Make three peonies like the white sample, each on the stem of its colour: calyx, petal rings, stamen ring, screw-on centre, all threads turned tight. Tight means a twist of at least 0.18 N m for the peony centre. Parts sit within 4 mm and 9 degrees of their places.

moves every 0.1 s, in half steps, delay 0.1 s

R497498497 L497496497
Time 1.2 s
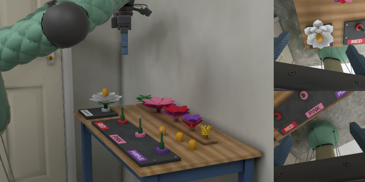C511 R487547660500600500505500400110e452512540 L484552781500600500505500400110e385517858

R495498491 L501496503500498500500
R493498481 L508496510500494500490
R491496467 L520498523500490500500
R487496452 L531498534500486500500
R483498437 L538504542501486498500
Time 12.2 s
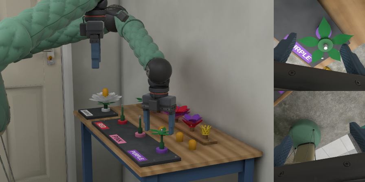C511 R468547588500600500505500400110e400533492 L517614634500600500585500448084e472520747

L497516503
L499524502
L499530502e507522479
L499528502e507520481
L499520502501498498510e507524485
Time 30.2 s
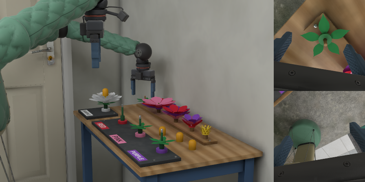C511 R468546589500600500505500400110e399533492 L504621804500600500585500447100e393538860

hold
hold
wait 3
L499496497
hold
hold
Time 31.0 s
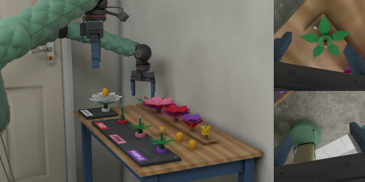C511 R468546589500600500505500400110e399533492 L504621804500600500585500448100e393538860

hold
L498508499500498500500
L498518499
L498522499
L498516499
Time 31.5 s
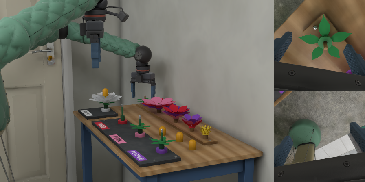C511 R468546589500600500505500400110e399533492 L504625803500600500586500448100e394539860

L498508499
L498500499
hold
L498496499500500500477
hold
hold
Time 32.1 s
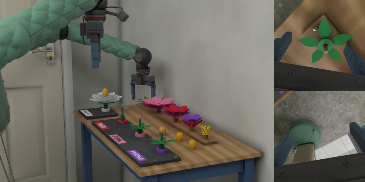C511 R468546589500600500505500400110e399533492 L504626803500600500586500448097e394540860

hold
hold
L498498499500500500492
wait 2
L497490501
L497482501
L498476499
L496472498
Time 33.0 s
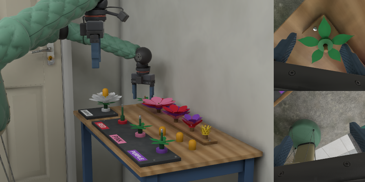C511 R468546589500600500505500400110e399533492 L504625804500600500586500448084e394539860

L496470498
L498468499
L498462495e510484493
L496454489
L489446471
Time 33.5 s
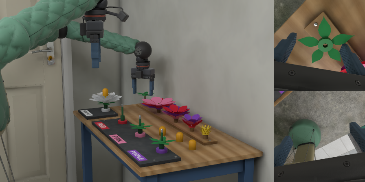C511 R468546589500600500505500400110e399533492 L504617803500600500586500448084e393537860

L483444450
L476446427
L471456410e530474483
L467468399e536472479
L467478395e545476474
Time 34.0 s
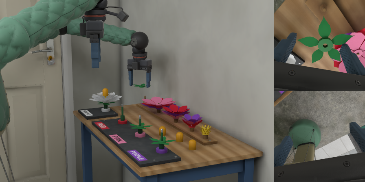C511 R468546589500600500505500400110e399533492 L498603786500600500586500448084e396531857

L466486392e547478473
L465490394e552478469
L463494393e556478464
L464496396e560480461
L464498396e565480455
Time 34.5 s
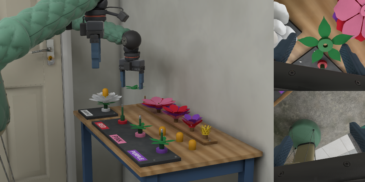C511 R468547588500600500505500400110e399534492 L490601760500600500586500448084e405526851

L465502394e569482450
L467506399e568486448
L470510407e565490449
L472516421e559496452
L479522444e546500462
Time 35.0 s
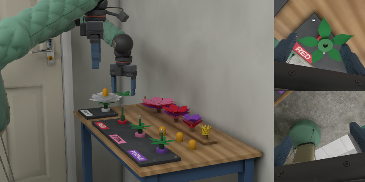C511 R468547588500600500505500400110e399533492 L482603732500600501586500448084e421520840

L486524469
L493520486
L497510497
hold
hold
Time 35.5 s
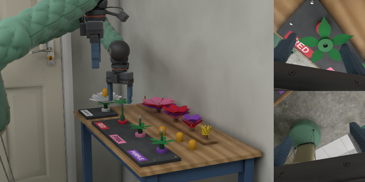C511 R468546588500600500505500400110e399533492 L479608723500600500586500448084e428521834

hold
hold
L498498504
L497500505
hold
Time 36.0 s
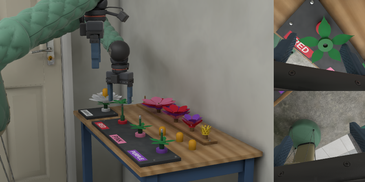C511 R468547588500600500505500400110e399533492 L479608724500600500586500448084e427521835

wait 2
L499498502
L499502502
L499506502
L499508502
L497508501
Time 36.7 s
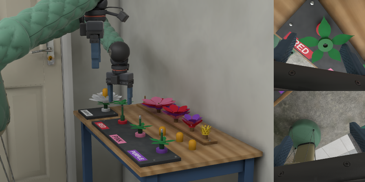C511 R468547588500600500505500400110e399533492 L479609724500600500586500448084e428521835

L497508501
L497506501
L497506503
L497508503
L499508502
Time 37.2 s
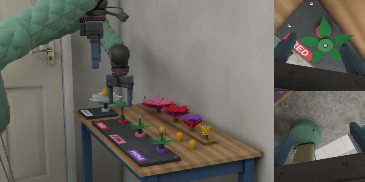C511 R468547588500600500505500400110e399533492 L479612724500600500586500448084e428523835

L499506502
hold
hold
hold
L497506501
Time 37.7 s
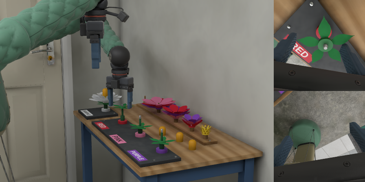C511 R468547588500600500505500400110e399533492 L479614724500600500586500448084e428524835

L497516501
L497526501
L499530502e516512490
L499528502
L497520501501500498510
